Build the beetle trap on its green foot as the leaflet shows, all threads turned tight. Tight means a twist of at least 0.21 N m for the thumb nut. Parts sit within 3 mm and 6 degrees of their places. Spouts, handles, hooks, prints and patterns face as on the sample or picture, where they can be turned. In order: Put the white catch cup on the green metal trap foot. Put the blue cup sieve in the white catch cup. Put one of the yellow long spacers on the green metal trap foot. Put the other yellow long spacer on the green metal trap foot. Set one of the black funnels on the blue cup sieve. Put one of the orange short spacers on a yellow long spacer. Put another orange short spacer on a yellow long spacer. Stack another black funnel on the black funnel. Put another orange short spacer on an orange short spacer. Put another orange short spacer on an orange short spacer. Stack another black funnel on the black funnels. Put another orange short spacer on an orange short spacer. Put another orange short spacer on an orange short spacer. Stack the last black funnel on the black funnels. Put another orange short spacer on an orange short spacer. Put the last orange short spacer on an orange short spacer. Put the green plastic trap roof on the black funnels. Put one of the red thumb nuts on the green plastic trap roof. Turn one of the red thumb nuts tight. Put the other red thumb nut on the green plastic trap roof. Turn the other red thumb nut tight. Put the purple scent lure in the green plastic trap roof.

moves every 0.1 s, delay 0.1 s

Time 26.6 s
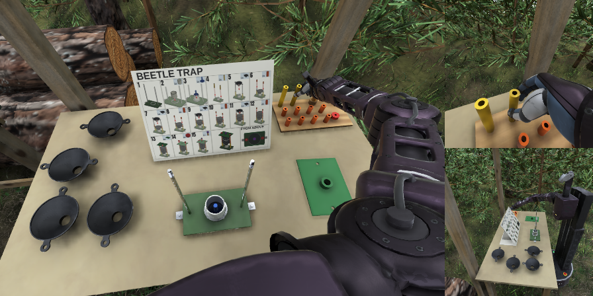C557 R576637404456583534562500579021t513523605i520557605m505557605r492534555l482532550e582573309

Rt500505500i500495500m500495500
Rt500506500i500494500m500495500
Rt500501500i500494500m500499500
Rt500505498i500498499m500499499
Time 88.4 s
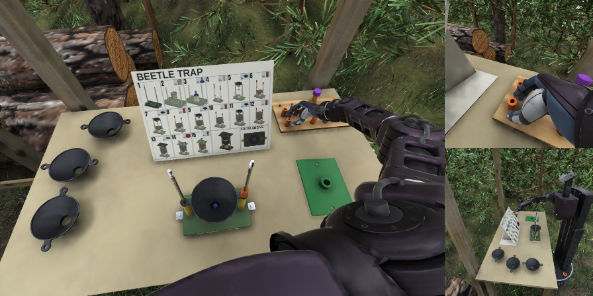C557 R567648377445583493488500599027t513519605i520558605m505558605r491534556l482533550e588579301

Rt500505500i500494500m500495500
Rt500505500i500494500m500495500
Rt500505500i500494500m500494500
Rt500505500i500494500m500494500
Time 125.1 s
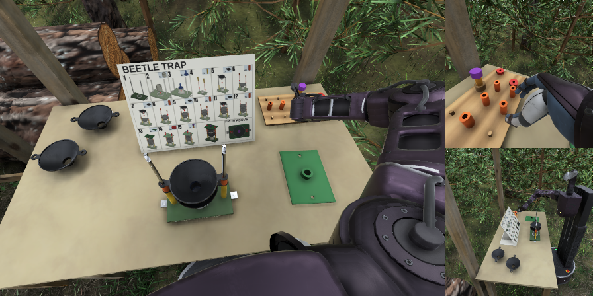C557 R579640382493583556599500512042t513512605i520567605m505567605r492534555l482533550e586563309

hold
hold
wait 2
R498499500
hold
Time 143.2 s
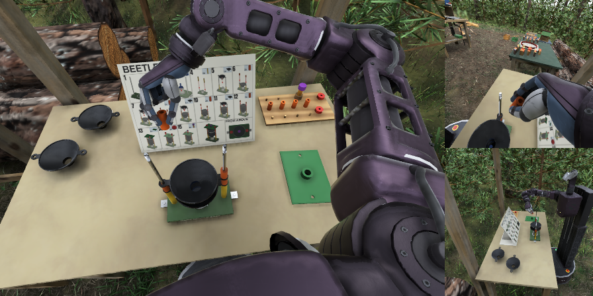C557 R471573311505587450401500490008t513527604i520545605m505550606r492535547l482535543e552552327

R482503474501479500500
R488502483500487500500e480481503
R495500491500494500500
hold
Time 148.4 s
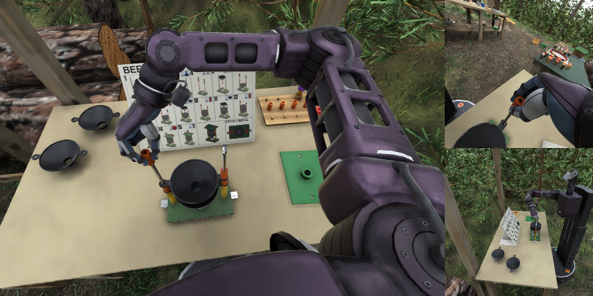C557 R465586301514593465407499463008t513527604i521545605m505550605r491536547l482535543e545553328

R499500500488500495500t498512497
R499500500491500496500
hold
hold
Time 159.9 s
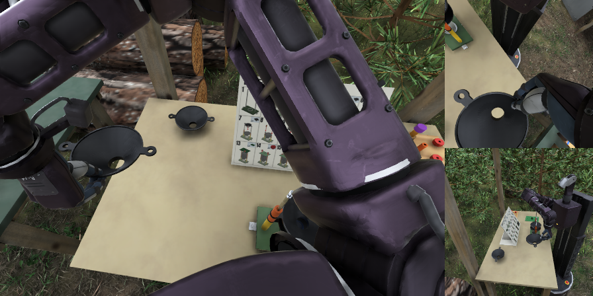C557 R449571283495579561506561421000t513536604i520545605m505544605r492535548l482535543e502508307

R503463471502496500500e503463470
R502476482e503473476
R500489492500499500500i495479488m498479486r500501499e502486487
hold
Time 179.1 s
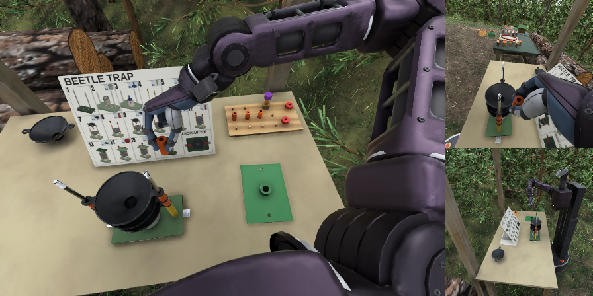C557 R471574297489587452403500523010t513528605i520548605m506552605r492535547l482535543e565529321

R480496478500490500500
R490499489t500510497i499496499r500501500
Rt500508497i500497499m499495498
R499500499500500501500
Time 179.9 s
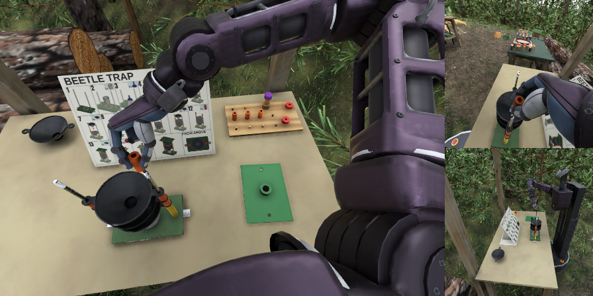C557 R466573291493587452401500514009t513528604i520548605m505552605r492536547l482535543e557528323

R501504497505500501500
R501504497505500501500
R500505498
R499506499
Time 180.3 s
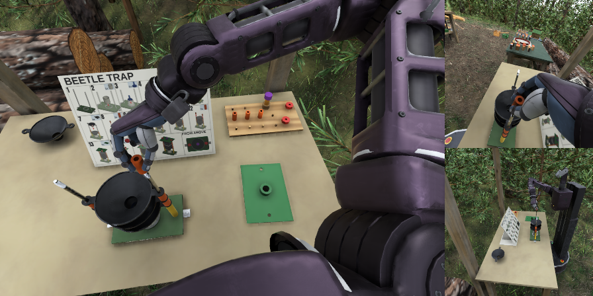C557 R467575291492590457401498514009t513528604i520548605m505552605r492536547l482535543e557526323

R499508499
R499507499
R499505499
R499502499501500500500
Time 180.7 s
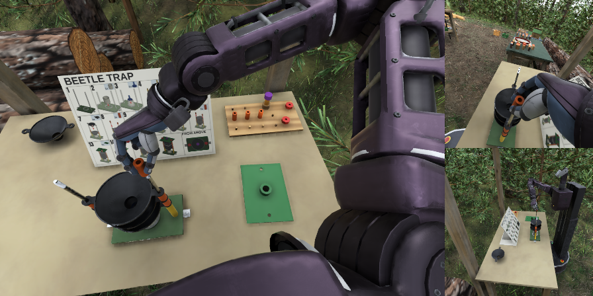C557 R466578291492590457401498514009t513528604i520548605m505552605r492536547l482535543e557528323

hold
hold
hold
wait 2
R499499499
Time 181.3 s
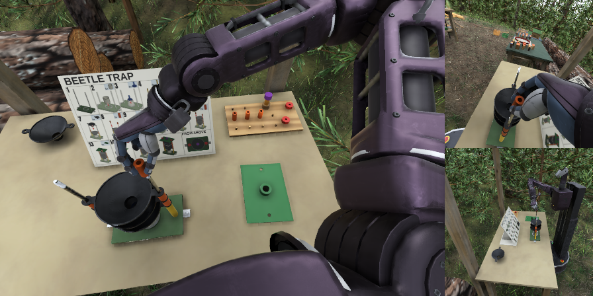C557 R466578291492590458401498514009t513528604i520548605m505552605r492536547l482535543e557527323

hold
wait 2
R499506499
R499513499
R499516500
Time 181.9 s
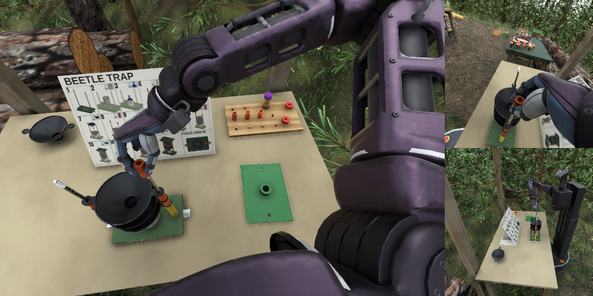C557 R466580291492590458401498514009t513528604i520548605m505552605r492536547l482535543e556528324

R499514500
R499508499
hold
hold
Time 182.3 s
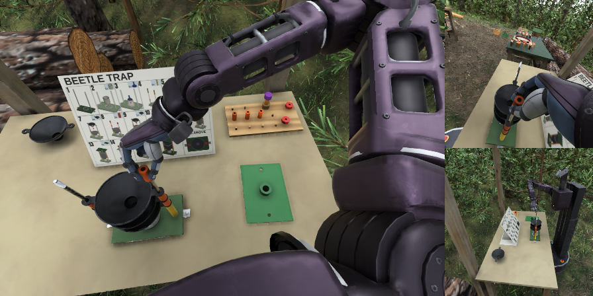C557 R466584291492590458401498514009t513528604i520548605m505551605r492536547l482535543e556530325

hold
R499506499
R499513499e496503501
R499524499
R499531499
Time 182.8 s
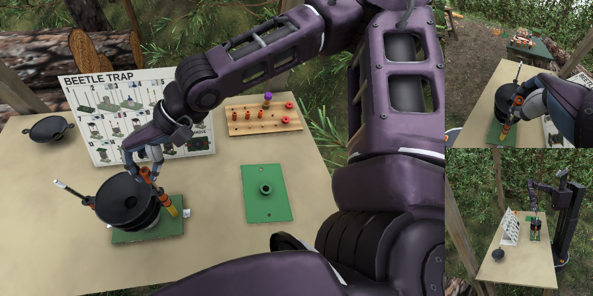C557 R466587291492590458401498514009t513528604i520548605m505551605r492536547l482535543e554532325

R499532499t498508498m501496499
R499528499
R499520499
R499513499
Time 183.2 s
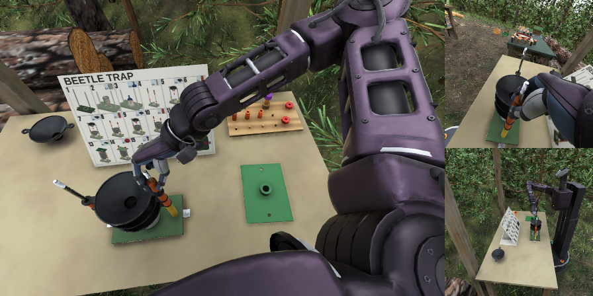C557 R466599291492590458401498514010t512527605i520548605m506552605r492536547l482535543e553539327

R499507499
Rt501509498
hold
hold
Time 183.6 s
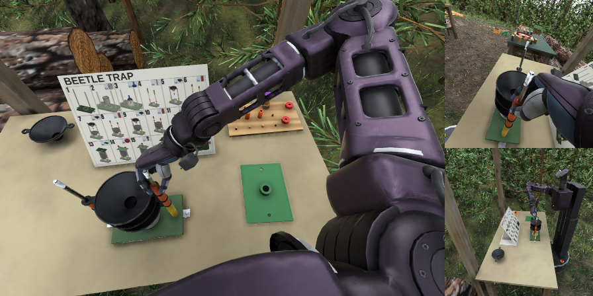C557 R466602291492590458401498514010t512527605i520548605m506552605r492536547l482535543e552541327

Rt500505499i499499500m500497499
Rt499500500i500499500m500499500
Rt500498500i500502500m500502500
Rt500496500i500504500m500505500
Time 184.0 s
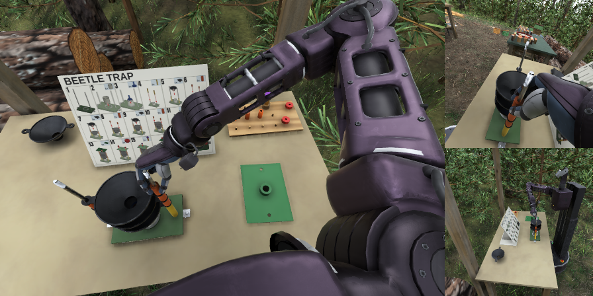C557 R466602291492590458401498514012t512526605i520548605m506552606r492536547l482535543e553541327

Rt500490499i501512500m500511499r500500501l500500501
Rt500485499i500517500m500514500r500497503l501498502
Rt501488499m500510500r500498505l500498504
Rt501494500i499508500r500499503l500499503
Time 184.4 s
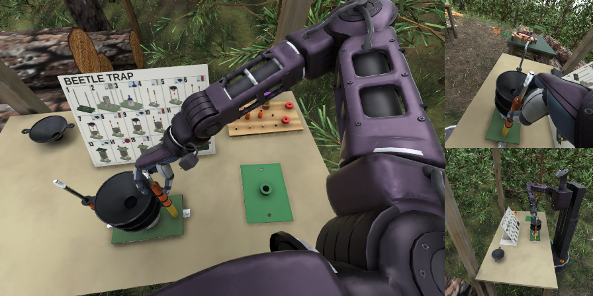C557 R466602291492590458401498514039t512513604i521564605m506566605r492534550l482533545e553541327

Rr500500502l500500502
Rm499500500r500500502l500501503
hold
Rl500500502
Rr500500502
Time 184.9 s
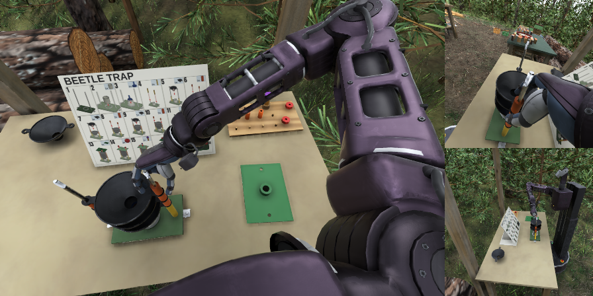C557 R466602291492590458401498514042t513512605i520566605m505567605r492534553l482534549e553541327

Rr500500503l501499501
R500496501
R500489504
R503485510500502500500
R509484517500506500500
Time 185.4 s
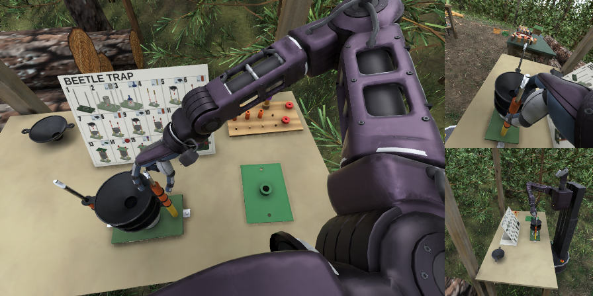C557 R467598293492590458401498515042t513512605i520566605m505567605r492534556l482533550e554538326

R518493526499514500500e531495490
R528506533499523501500
R536517539498530501500
R541522542498534501500
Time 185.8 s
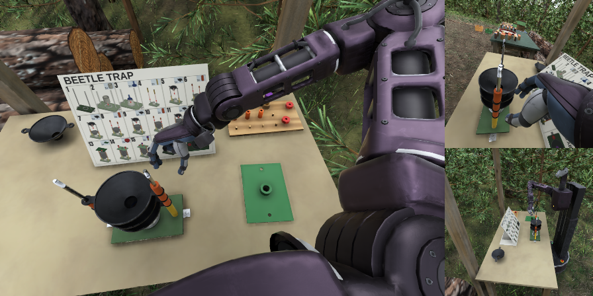C557 R477599306479589460409497542042t513512605i520566605m505567605r492534556l482533550e571540321

R542524544498536501500
R542525545498538501500
R542525545498538501500
R542525546499537501500
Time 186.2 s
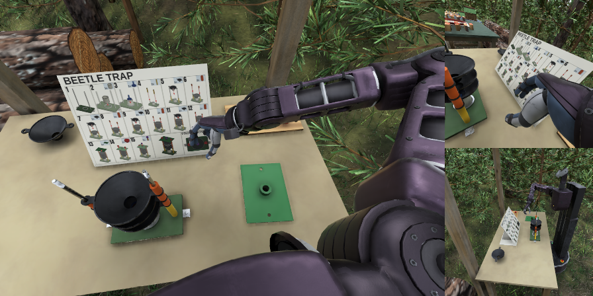C557 R493609324460587473441498581042t513512605i520566605m505567605r492534556l482533550e589552309

R542525546499537501500e519512480
R542525546499537501500
R542524546500537502500
R542525546500537502500
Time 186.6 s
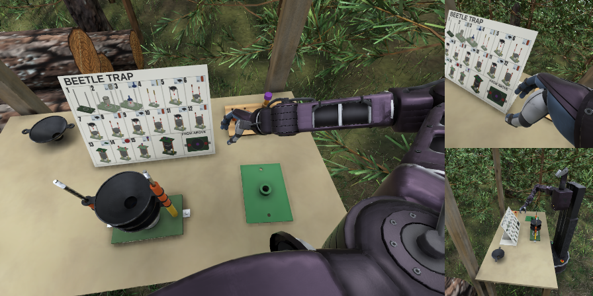C557 R510619343450586495488499599042t513512605i520566605m505567605r492534556l482533550e595557302

R541525546501537502500
R539525545501537502500
R539525545501538502500e488513510
R539525545501539502500e483513514
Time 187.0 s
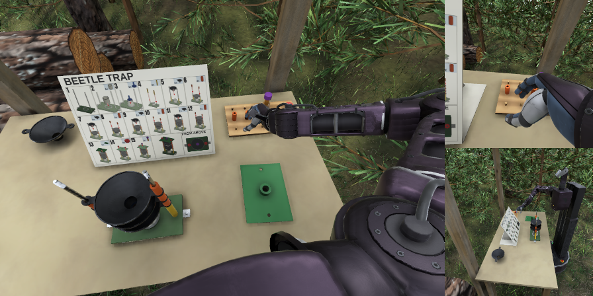C557 R527629362451585521538499592042t513512605i520566605m505567605r492534556l482533550e593562303

R536523543501536502500
R532521539500532501500
R525517531500526501500
R516511521500518501500
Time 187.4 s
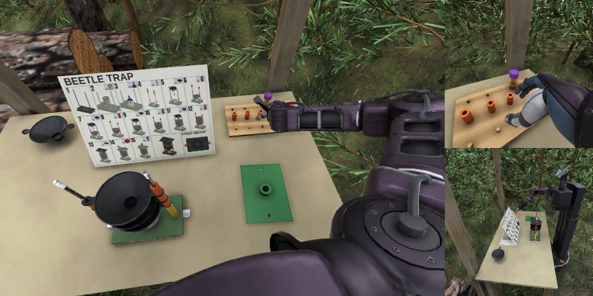C557 R542637378463583541574500567042t513512605i520566605m505567605r492534556l482533550e586568308

R508506512500510500500
hold
hold
hold
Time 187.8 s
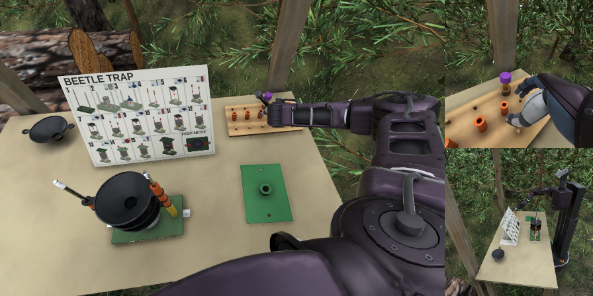C557 R544639382466583544580500561042t513512605i520566605m505567605r492534556l482533550e583569310

R497504502t500505500i500495500m500495500
R496509505501501500500
R493515508t500505500m500495500
R491518510t500504500i500496500m500495500
R492517509t500504500i500496500m500495500
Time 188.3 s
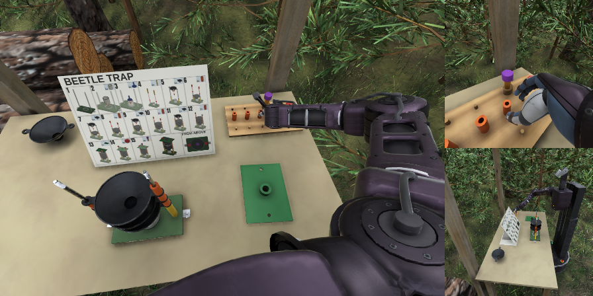C557 R542644384467583545580500560032t513517605i520561605m505561605r492534556l482533550e579573312

R494513507t500504500i500496500m500495500
R496507503t500504500i500496500m500495500
Rt500505500i500496500m500495500
R499499499500500501500t500505500i500496500m500495500
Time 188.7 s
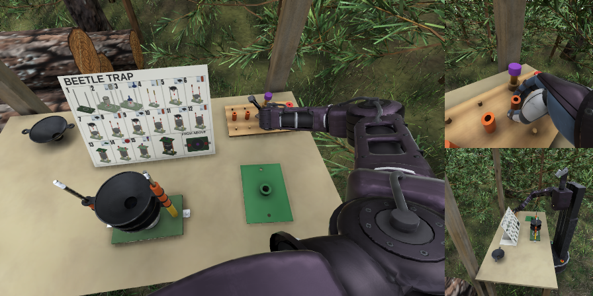C557 R540648387467583545580499560022t513521605i520556605m505555605r492534556l482533550e575576313

Rt500505500i500496500m500495500
R500499499t500505500i500496500m500495500
Rt500503500i500496500m500499500
Rt499500499i500496500
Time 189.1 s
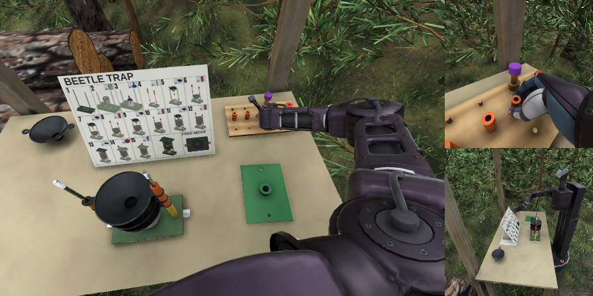C557 R540648387466583545580500560014t513525605i520552605m505551606r492534556l482533550e575576313

R499498499i500496500
R499492499t500504499i499500500m500498499e502493502
R499483499t501510498i499499499m500495498r500500499
R497469497500498500500t502514497i499497499m500493498r500500497l500500498
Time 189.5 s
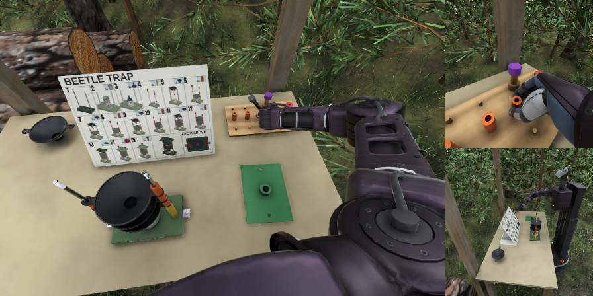C557 R540646387466583545580500560013t512525604i520550605m505551606r492534556l482533550e576573313

R491459492500494499500t501514496i499495498m500492497
R478458480500484499500t501512497i499494498
R466463469500474499500t500511497r500500498l500500498
R458467462500468499500r500500498e520480490
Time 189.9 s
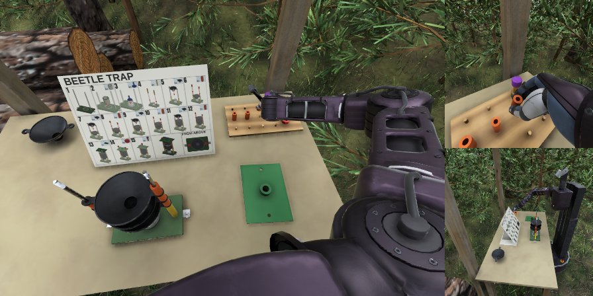C557 R534632382461583539571500571010t514527604i519550605m505551606r492534553l482533548e584566310

R455468460500466500500t500512496r500500498l501500498e515482492
R454468459499466500500r500500498l501501498e511483494
R454468460499466499500e508485496
R453468460500466499500r500500498l500500498e503485500
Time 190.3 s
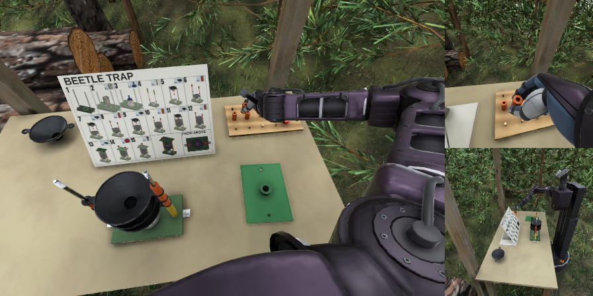C557 R517619366448584518533500595010t514527605i519550605m505551606r492534551l483534545e589559308

R452468460500466500500
R452468460500465500500
R452468460500465499500i500495498r499501499l500501499
R452468460500465499500
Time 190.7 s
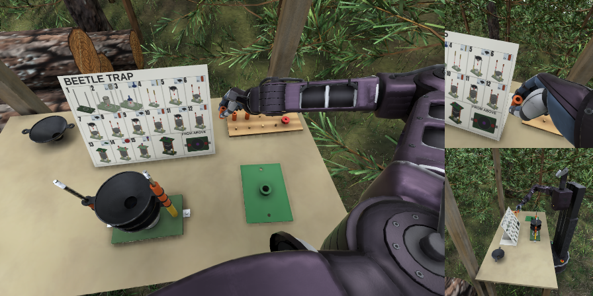C557 R498606349447584493486499599010t514527604i519550605m505551606r492533549l482533544e587553310

R452468460500466499500e478478519
R451468460500466500500
R451468460500466499500i499496499r500501499l500501499
R451468459500466499500
